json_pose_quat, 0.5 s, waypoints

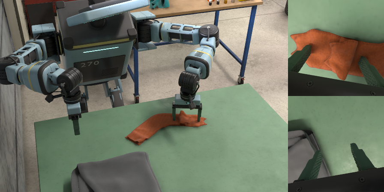R 598 -195 164, 9 -1 -100, -99 6 -9, 61. L 518 311 17, 1 2 -100, -39 -92 -2, 101. Base. Camera 1702 -267 1091, -77 24 -59, 30 95 0
{"right": {"position": [0.598, -0.195, 0.164], "rotation": [0.031, -0.683, 0.729, -0.034], "gripper": 0.061}, "left": {"position": [0.518, 0.311, 0.017], "rotation": [0.009, -0.980, 0.198, -0.004], "gripper": 0.101}, "base": [0.000, 0.000, 0.000]}

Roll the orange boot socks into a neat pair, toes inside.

{"right": {"position": [0.598, -0.194, 0.164]}, "left": {"position": [0.520, 0.318, 0.016], "rotation": [0.011, -0.980, 0.198, -0.004], "gripper": 0.109}}
